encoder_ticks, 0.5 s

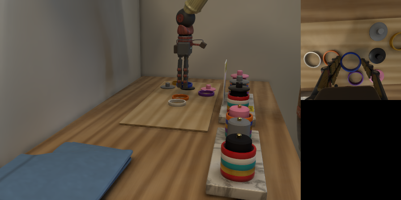R joints 31 39 30 71 0 39 -25, 603 -343 67, 0 0 -100, -10 -99 0, 71. Torso joints 317. Base. Camera 506 1030 372, 17 -95 -27, -98 -18 -1
2400,2493,2393,2856,2049,2494,1760,71,317,0,0,2048

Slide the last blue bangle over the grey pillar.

2291,2360,2442,2994,2052,2443,1868,61,317,0,0,2048
